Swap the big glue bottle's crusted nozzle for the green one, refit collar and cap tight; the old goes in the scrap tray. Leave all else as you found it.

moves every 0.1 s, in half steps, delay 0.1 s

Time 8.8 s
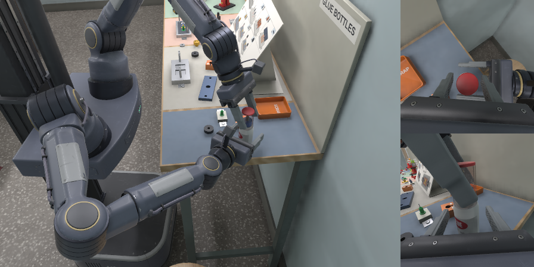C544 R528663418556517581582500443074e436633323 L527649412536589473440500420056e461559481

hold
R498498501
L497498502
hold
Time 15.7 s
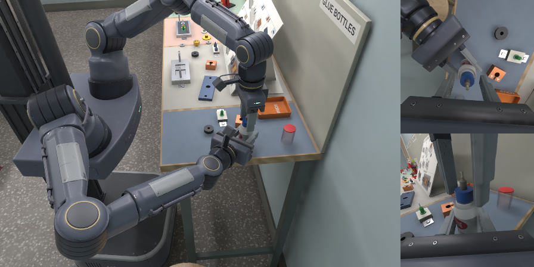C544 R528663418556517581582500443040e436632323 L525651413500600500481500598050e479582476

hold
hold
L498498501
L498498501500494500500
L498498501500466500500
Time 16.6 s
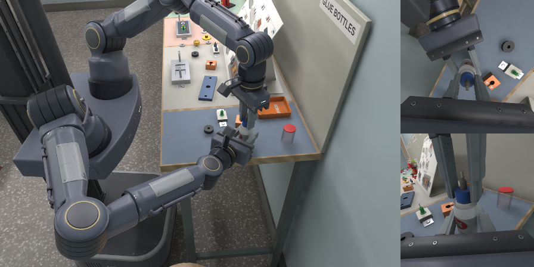C544 R528663418556517581582500443040e436633323 L525651413500600500443500582027e477580474

L498498501500386500500
L498498501500384500500
L498498501500384500500
L497498502500384500500
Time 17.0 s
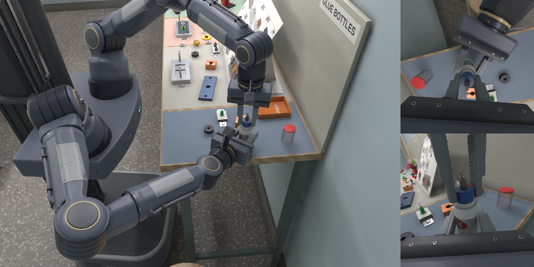C544 R528663418556517581582500443040e436633323 L525651413500600500401500515027e475578472

L497498502500386500500
L497498502500386500500
L497498502500384500500
L497498502500386500500
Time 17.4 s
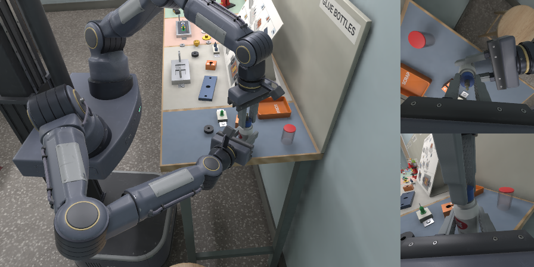C544 R528663418556517581582500443040e436633323 L525651413500600500423500436027e472576469

L497498502500386500500
L497498502498384501500
L497498502498384501500
L496498501500384500500e493500488
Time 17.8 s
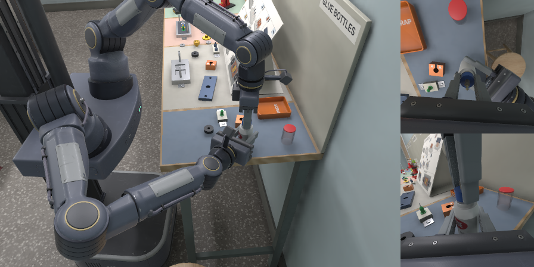C544 R528663418556517581582500443040e436633323 L525651413501600500484500401027e469574465

L496498501500386500500
L496498501498386501500
L497498502498388501500
L498498501500400500500
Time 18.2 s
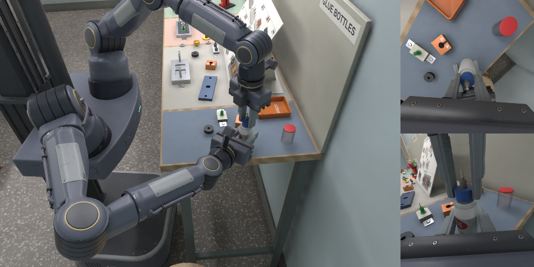C544 R528663418556517581582500443040e436633323 L525651413500600500570500429027e466574463

L497498500500416500500
L497498500500450500500
L497498502500480500500
hold
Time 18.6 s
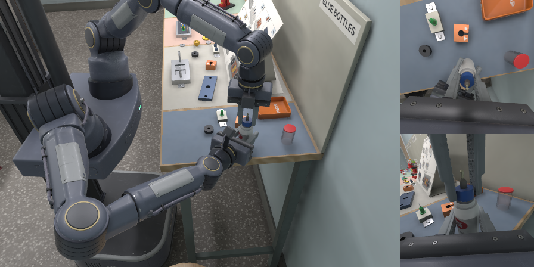C544 R528663418556517581582500443040e436633323 L525651413500600500598500480027e464573460

hold
L497500500500500500510
L497500500500500500509
hold
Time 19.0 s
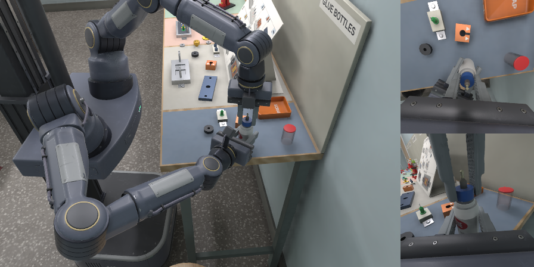C544 R528663418556517581582500443040e436633323 L525651413500600501598500481027e464573460

hold
L498498504500506500500
L498498504500534500500
L498498504500566500500
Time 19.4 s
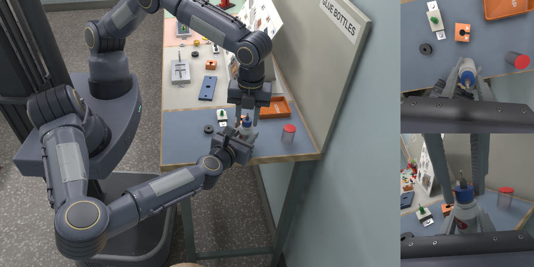C544 R528663418556518581582500443040e436632323 L525651413500600501597500477036e464574460

L500498503500592500500
L498498501498606501500
L500498503498612501500
L498498504500618500500
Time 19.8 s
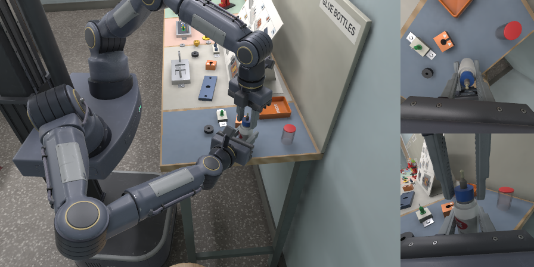C544 R528663418556517581582500443040e436632323 L525651413500600500562500421036e466574462

L497498502500614500500
L497498502500616500500
L500498503500616500500
L498498501500616500500
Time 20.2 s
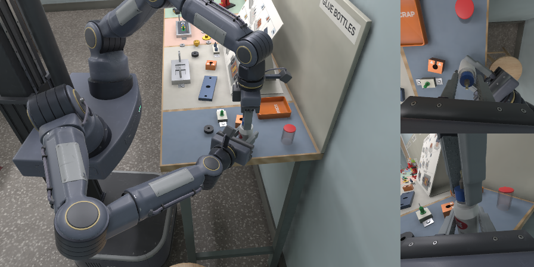C544 R528663418556517581582500443040e436632323 L525651413500600500484500401036e469575466

L498498501500616500500
L497498502500614500500
L497498502500616500500
L497500502500616500500
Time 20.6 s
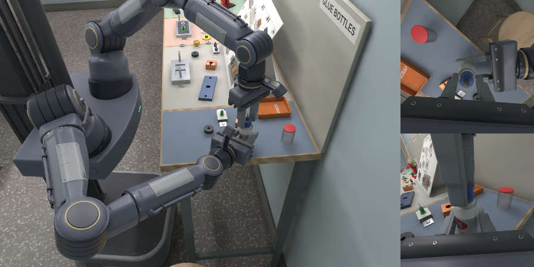C544 R528663418556518581582500443040e436632323 L525651413500600500416500445036e472576469

L500500503500616500500
L500498503500616500500
L498498501498616501500
L497498502498618501500
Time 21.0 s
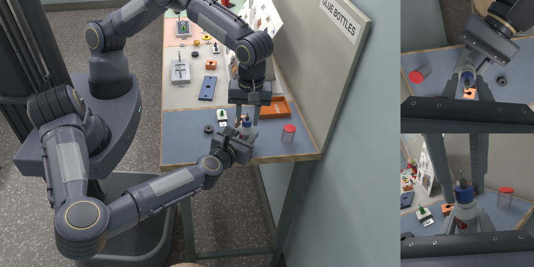C544 R528663418556518581582500443040e436632323 L525651413500600500403500525036e475578472

L497500502500616500500
L497500502499612498500
L498500501499600498500
L500496503500584500500
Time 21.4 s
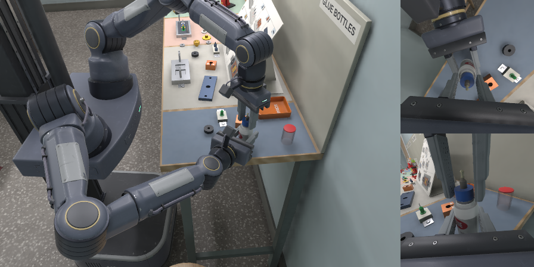C544 R528663418556517581582500443040e436632323 L525651413500600500444500583036e477580474

L498498501500550500500
L497498502
L497498502
L500498503500500500500
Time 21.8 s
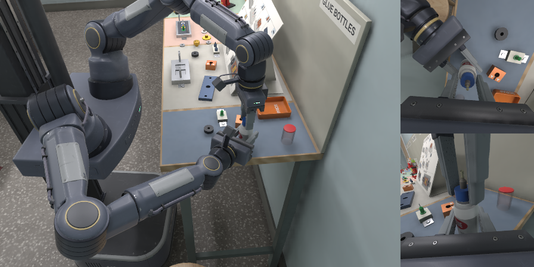C544 R528663418556517581582500443040e436632323 L525651413500600500481500598036e478581475

L498498501
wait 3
L498498504500500500487
hold
hold
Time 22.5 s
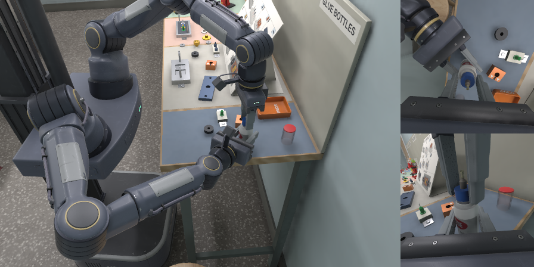C544 R528663418556517581582500443040e436632323 L525651413500600500481500598036e478581475

hold
hold
hold
L498498501499482498493
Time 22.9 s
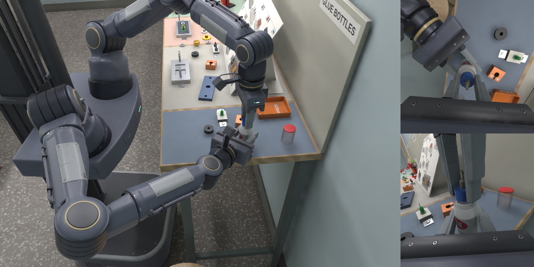C544 R528663418556517581582500443040e436632323 L525651413499600500481500598027e478581475

L498498501499450498504
L498498501500420500500
L498498501500398500500
L498498501500390500500e494496492
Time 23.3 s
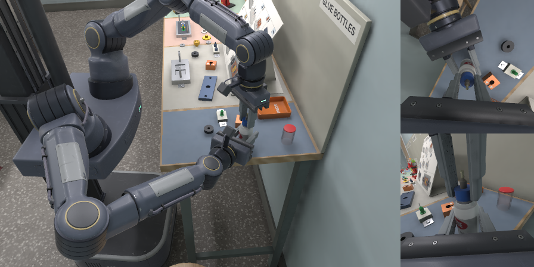C544 R528663418556517581582500443040e436632323 L525651413500600500444500583027e477580475

L497498502500384500500
L497498502500384500500
L497498502500384500500
L497498502500384500500
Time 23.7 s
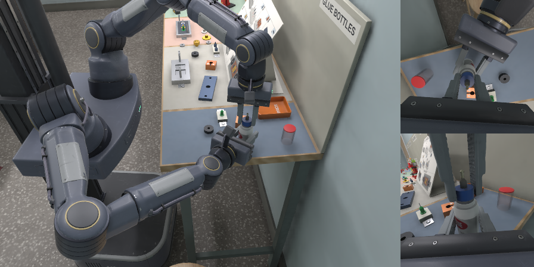C544 R528663418556518581582500443040e436632323 L525651413500600500403500525027e475578473

L497498502500384500500
L497498502500386500500
L497498502500386500500
L497498502501386502500
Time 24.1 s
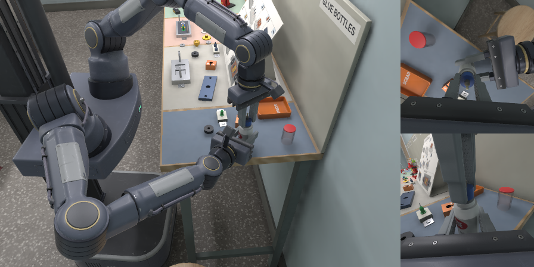C544 R528663418556517581582500443040e436632323 L525650413501600500422500437027e472576470

L497498502500384503500
L497498502498386501500
L497498502500384500500
L496498501500384500500
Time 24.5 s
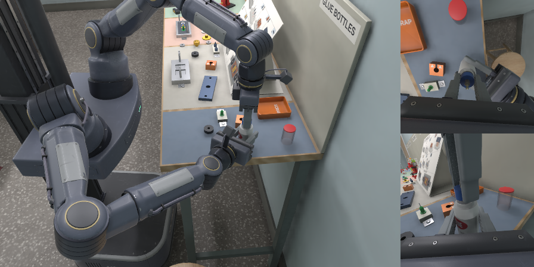C544 R528663418556518581582500443040e436632323 L525650413500600500495500400027e469574466

L496498501500386500500
L497498502500384500500
L497498502500386500500
L497498502500392500500
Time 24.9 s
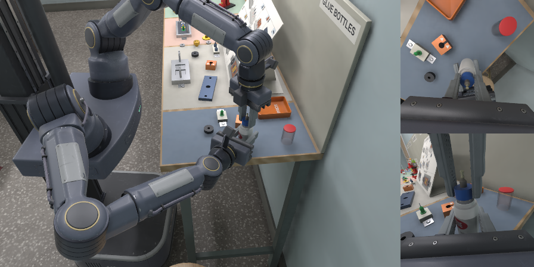C544 R528663418556517581582500443040e436633323 L525650413500600500570500428027e466573463

L496498501500404500500
L497498500500432500500
L497498500500468500500
hold
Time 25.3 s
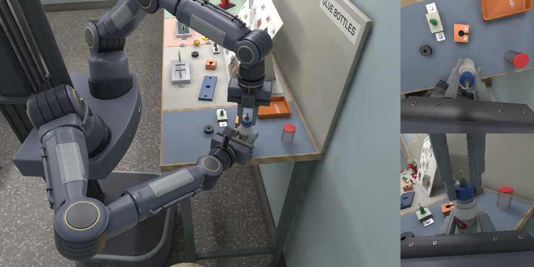C544 R528663418556517581582500443040e436633323 L525650413500600501598500480027e464573459

hold
L497500502498500501510
L497498502498500501509
hold
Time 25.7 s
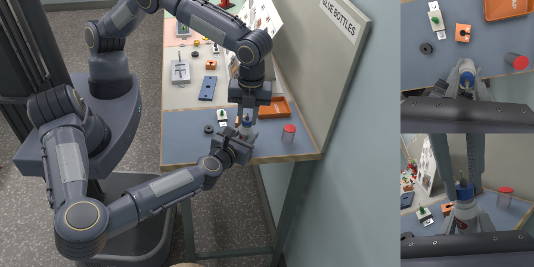C544 R528663418556517581582500443040e436633323 L525650413500600500598500481027e464573459

L498498501500502500500
L500500503500506500500
L498500504500534500500
L498498504500566500500
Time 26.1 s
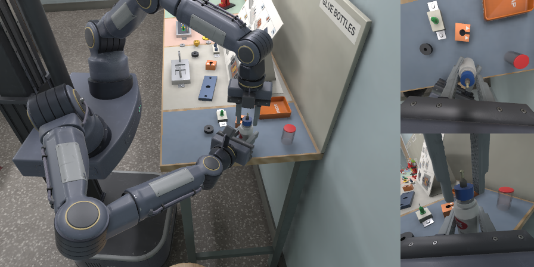C544 R528663418556518581582500443040e436632323 L525650413500600500598500480036e464573459

L500498503500592500500
L498498501500606500500
L497498502500612500500
L497498502500616500500
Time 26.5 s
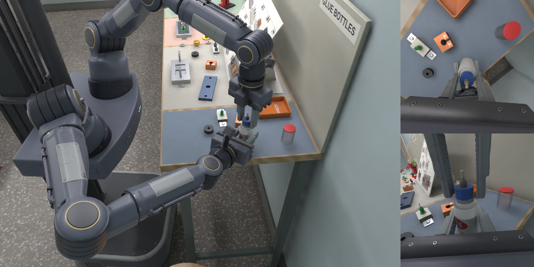C544 R528663418556518581582500443040e436632323 L525650413500600501562500421036e466574462

L498498504500616500500
L500498503498614501500
L498498501498614501500
L498498501499614498500
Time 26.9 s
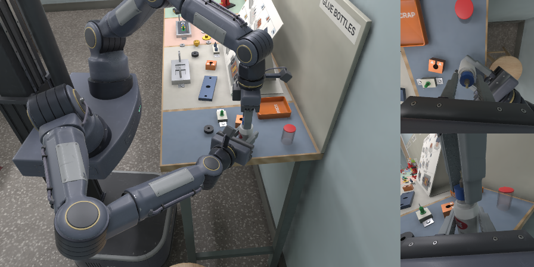C544 R528663418556517581582500443040e436632323 L525650413500600500493500400036e469574466

L497498502499616498500e517510520
L498498504500614500500
L500500503500614500500
L498498501500616500500
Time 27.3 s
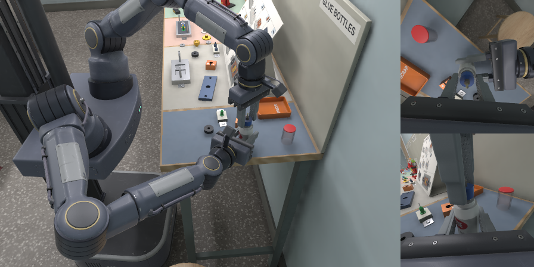C544 R528663418556518581582500443040e436632323 L525650413500600500416500446036e472576470

L497498502500614500500
L497498502500616500500
L498500501500616500500
L498500501500616500500
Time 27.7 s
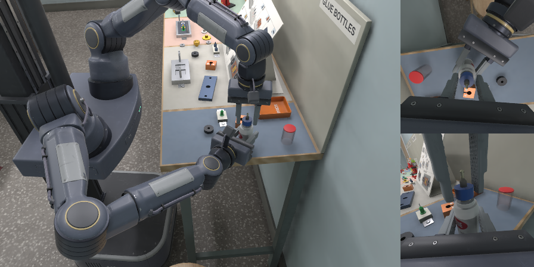C544 R528663418556517581582500443040e436632323 L525650413500600500403500525036e475578472

L497498502500616500500
L497498502499614498500
L498498501499604498500
L498498501500584500500
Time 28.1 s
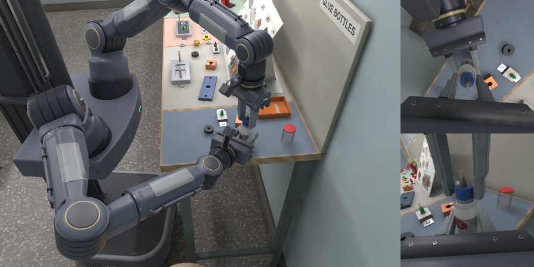C544 R528663418556517581582500443040e436632323 L525650413500600500444500583036e477580474

L500498503500550500500
hold
L497498502
L497498502500500500500
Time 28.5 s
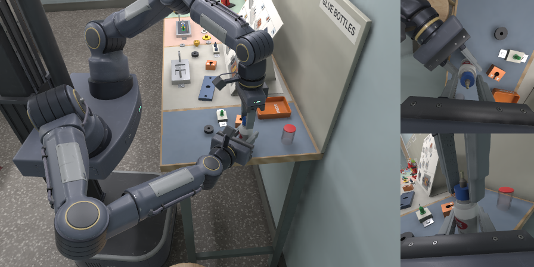C544 R528663418556517581582500443040e436632323 L525650413500600500481500598036e478581475

hold
hold
L498500501500500500487
hold
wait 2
